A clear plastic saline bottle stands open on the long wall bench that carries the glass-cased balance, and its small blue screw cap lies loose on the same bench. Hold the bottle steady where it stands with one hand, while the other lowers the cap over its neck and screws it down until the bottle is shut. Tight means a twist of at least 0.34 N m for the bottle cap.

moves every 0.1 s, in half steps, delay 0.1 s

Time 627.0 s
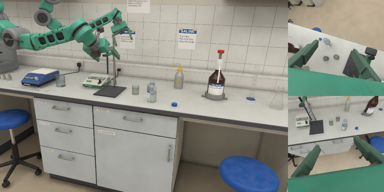C520 R457558532533558574594481473104e350535523 L467549640529569433409542503104e364538655

hold
R499502492491496497500
R497506482478492491500 L500500498
R497506468461486486500 L501500496
R494508454449482484500 L501498492
R492506440440476484500 L501496484500502500500
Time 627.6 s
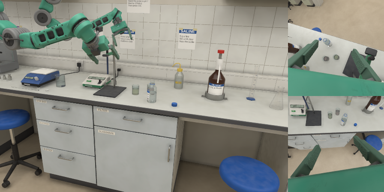C520 R456559526532572561594468488104e350535523 L467549640529569433409542503104e364538655

R491506433434472483500 L500496476
R490502429432470483500 L498496466498502500500
R490502429433468485500 L497496458496502499500
R490500427435464488500 L493496448494502499500
R490496427438460490500 L490496443489502498500
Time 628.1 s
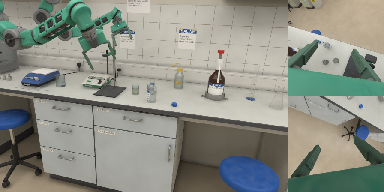C520 R453560508533592521585462536104e350537525 L466548630528567431409542504104e362539653

R488494427442458493500 L488496437488500498500
R486494429448454494500 L485498432485500496500
R488494429453450498500 L481498424481500497500
R486494429457448499500 L478500418477502498500
R487494431460446503500 L478500415475502496500
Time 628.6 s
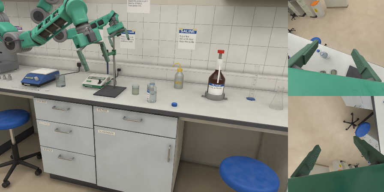C520 R450558489535593492558485580104e349540525 L462547611529555422410545498104e354541651

R485496434464446506500 L477498411475500496500
R485494434467444508500 L474498407473500496500
R485494434467442508500 L472498403469500497500
R485496434469442509500 L469500402467500497500
R483496436472442513500 L469498400467500497500
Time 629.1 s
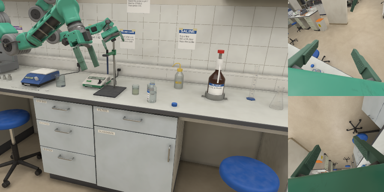C520 R446557472536592482512515598104e348542521 L455547587531534411412545487104e343544651

R485494436472442515500e509506478 L468498396467498497500e481504507
R484496438472442515500 L468498396467498497500
R484498438472442515500 L466500394467496499500
R483496436472442517500 L463498389469494499500
R484498438475442518500 L463498387472494501500
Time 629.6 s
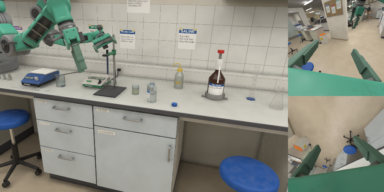C520 R442556456534591478463534586104e350542516 L448547562533509406413541473104e338546654

R482496438474442516460 L463500387472494503500
R482496438475442518460 L463500385475492506500
R482496440477444518460 L461500385481490507500
R484496442477444518500 L460500383486488511500
R484496442477444518460 L460502383490488514500
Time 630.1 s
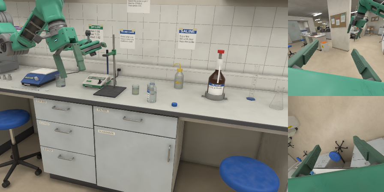C520 R438555440531592475421540547099e352540510 L438547532540491409414531459104e343550656

R485496444477446518500 L460504381495490517500
R482494442479448518500 L460504381499490518500
R483496446481450517500 L461504385503490520500
R486496452483454517500e504494485 L463504397508494521500e529430430
R487498458482456515500e502498489 L463504403512496522500e524426425
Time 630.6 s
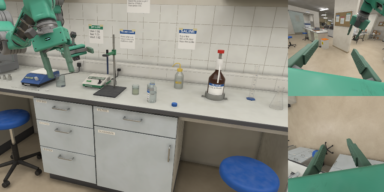C520 R433554425529592472404528494062e354537502 L427548500550498414415515450104e355543640

R486496454482454515500e499500492 L462508395516498526500e524424413
R486498450483452517500e500500488 L459510385521500527500e522420401
R488494451483454517500e504498485 L460510391523504527500e520416403
R489496459484460515500 L460508407520506525500
R488498467488468512500 L466504429518506521500
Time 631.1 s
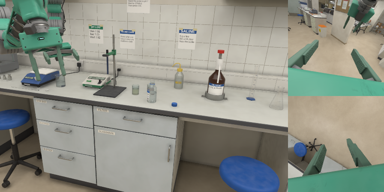C520 R430553414528591469411513456062e354536497 L418551475548522415413505452104e359528621

R492498477493478509500 L474500452513506516500e507460454
R498500490497488505500 L486500476
R500500498
hold
hold
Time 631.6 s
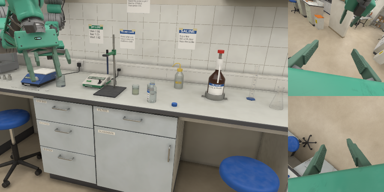C520 R429553410528591469418506444062e355535495 L413551466543532416411500455104e361519610

hold
hold
hold
R500506500 L500504500
R500514500e500514500 L500514500e500512500
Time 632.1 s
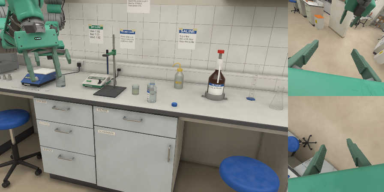C520 R429553410528591469417506444062e355535495 L413551466543532416411500455104e361519611

R500524500e500526500 L500524500e500524500
R500532500e502536500 L500534500e500534500
R500540500e500540500 L500538500e500540500
R500548500e498544502 L500548500e500546500
R500554500e498546502 L500554500e500548500
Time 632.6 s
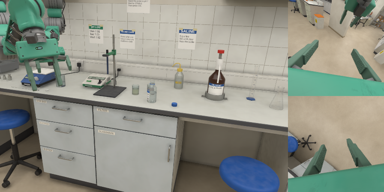C520 R429561410528591469417506444062e355542495 L413559466543532415411500455104e361525610

R500548500e500544502 L500548500e500546500
R500542500e500542500 L500540500e500542500
R500540500e500542500 L500540500e500540500
R500542500e500544500 L500544500e500542500
R500544500e500544500 L500544500e500544500
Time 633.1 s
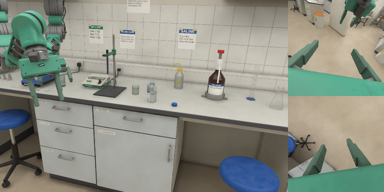C520 R429574410528591469417506444062e354553495 L413572466543532416411500455104e361537610

R500540500e500542500 L500540500e500542500
R500542500e500542500 L500542500e500542500
R500542500e500542500 L500542500e500542500
R500544500e500542500 L500544500e500544500
R500542500e500542500 L500540500e500542500
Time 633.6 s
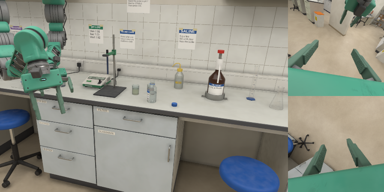C520 R429585410528591469417506444062e354565495 L413583466543532416411500455104e361548610

R500540500e500542500 L500540500e500542500
R500540500e500542500 L500542500e500542500
R500540500e500542500 L500542500e500542500
R500542500e500542500 L500542500e500542500
R500542500e500542500 L500542500e500542500
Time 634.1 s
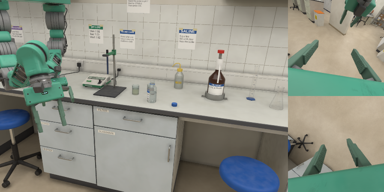C520 R429597410528591469417506444062e354578495 L413595466543532415411500455104e361562610

R500542500e500542500 L500542500e500542500
R500540500e500542500 L500540500e500540500
R500542500e500542500 L500540500e500540500
R500540500e500542500 L500542500e500542500
R500544500e500542500 L500542500e500544500
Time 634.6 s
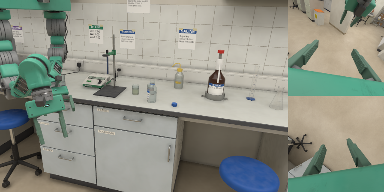C520 R429607410528591469417506444062e354587495 L413605466543532416411500455104e361570610

R500542500e500542500 L500542500e500542500
R500540500e500542500 L500540500e500540500
R500532500e502538498 L500532500e500538500
R500522500e504530497 L500522500e500530502
R500514500e502518498 L500514500e500518500
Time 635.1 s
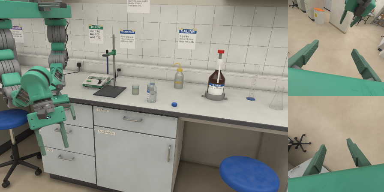C520 R429617410528591469417506444062e355599495 L413615467543532415411500455104e361582611

Le500506500
hold
hold
R500502500
hold
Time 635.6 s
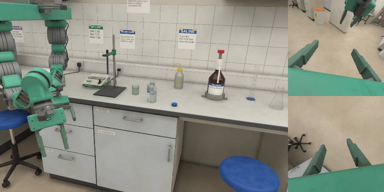C520 R429618410528591469417506444062e355600495 L413615466543532416411500455104e361583611

hold
B501500504
B502501512
B503502521
B504503531
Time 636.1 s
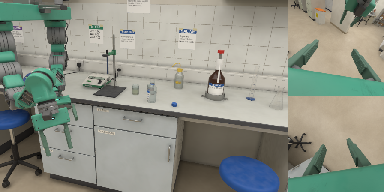C520 R433618412528591469419506442062e357600495 L416615468545532417412500452104e361583611

B505504541
B506505549
B507506556
B509507563
B509507568
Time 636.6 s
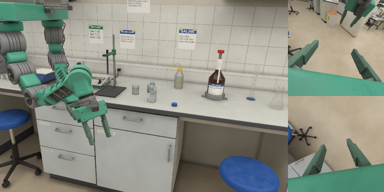C520 R467618434533591475430506428062e376600501 L441615487559532426422500438104e361583617

B510508574
B510508578
B510509579
B510509579
B510509581
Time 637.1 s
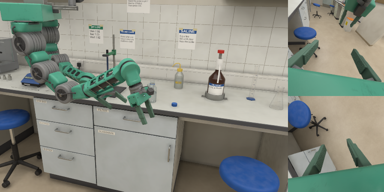C520 R513618482539591485453506412062e405600520 L473615525578532445443500418104e360583626

B510508579
B510508577
B510507573
B509507567
B508507563
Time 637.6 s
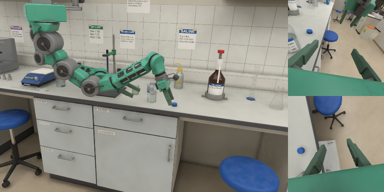C520 R544618541541591497481506402062e430600547 L493615571590532470468500405104e355583636

B507506555
B506505547
B505504539
B503503530
B502502520
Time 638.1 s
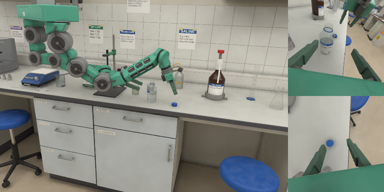C520 R554618583541591505499506400062e441600569 L498615602594532487486500401104e351583641

B501501509
hold
hold
hold
hold
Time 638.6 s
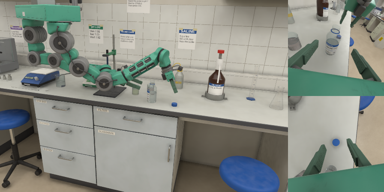C520 R554618588541591506502506400062e443600573 L498615606594532489489500401104e349583642

R500504502500500502487 L502502502
R507520503498500511500 L516512501
R511538506496500523500 L535524502
R514556510495500533500 L553534503500498500500
R510568511496500539500 L563538504500498500478
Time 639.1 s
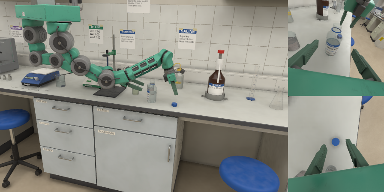C520 R555623589531595504501504400053e446596574 L503619606594532490489500401104e353583641

R499576506495500541500 L565544501500498500500
R494570503494500537500 L563540502
R492562501496500527500 L555532501
R494552501498500514500 L548522498500500500473
R496536501e508484501 L532514497e535502492
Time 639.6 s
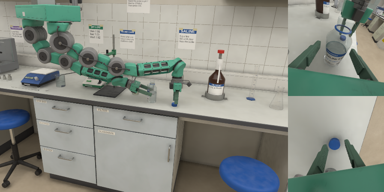C520 R555642590500600500500500400049e462576576 L520629607595531491491500400082e373583637

R498522500500500500460e500496500 L516508497500500500473
R500512500500500500460e498500500 L506508501
R500506500500500500460
R502500500
R502498500500500500460 L500502500500500502491
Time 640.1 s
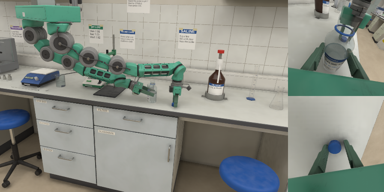C520 R555645590500600500500500400041e462575577 L523630606595531491491500400062e375584637

R500500500500500500463
hold
hold
hold
hold
